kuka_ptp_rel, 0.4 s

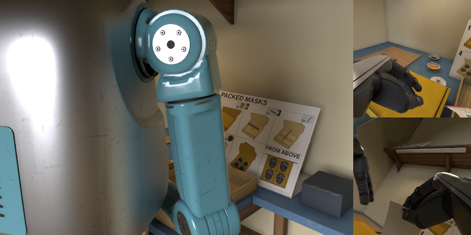R joints 0 10 -41 91 56 27 -39, 453 -5 164, 78 42 -46, 50 0 87, 0, tips 15 42 123, 24 53 125, 7 52 125. L joints 6 13 -21 106 6 -46 65, 500 103 152, 32 -62 -71, -91 -40 -6, 6, tips 15 -36 125, 24 -57 126, 6 -57 125. Torso joints 408. Base. Camera -466 -394 571, 91 30 -29, 30 -95 -3

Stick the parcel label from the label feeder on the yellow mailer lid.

R: PTP_REL {A1 0.01, A2 -0.24, A3 0.00, A4 -0.11, A5 -0.04, A6 -0.08, A7 -0.23}
L: PTP_REL {A1 -0.03, A2 0.23, A3 0.10, A4 -0.03, A5 0.32, A6 0.16, A7 -0.02}
L: GRIP(6.3)
SET_base({forward 4.5, left 19.9, turn_left -1.52})
